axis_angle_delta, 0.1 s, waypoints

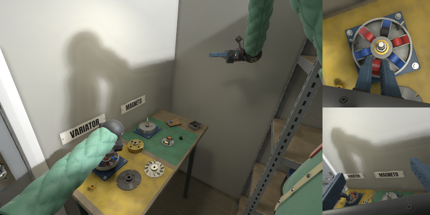R 663 -412 517, 80 59 -7, 58 -80 -14, 110. L 785 218 90, 43 1 -90, -31 -94 -16, 14. Base. Camera 232 433 624, 62 -64 -44, -71 -71 4

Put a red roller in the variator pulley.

right position: 0.0 0.0 0.0; rotation: 0.61 -0.79 0.11 0.1
left position: 0.0 -0.2 0.0; rotation: -0.63 0.69 0.34 0.3; gripper: 0.0
base: -0.1 0.0 0.0
